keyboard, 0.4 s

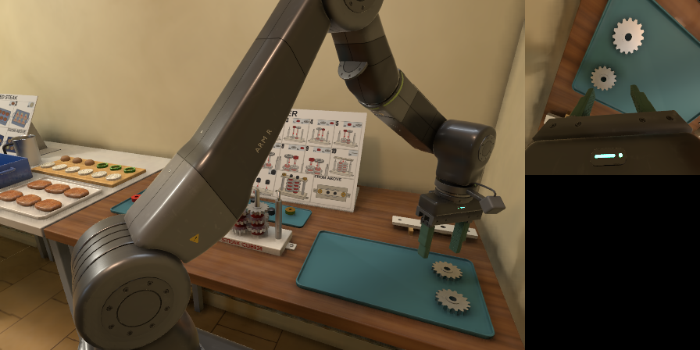R 360 382 545, -1 100 0, -97 -1 -22, 66. Base. Camera 443, 0 37 93, 100 1 0

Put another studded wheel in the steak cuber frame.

> d17 f17 s6 e5
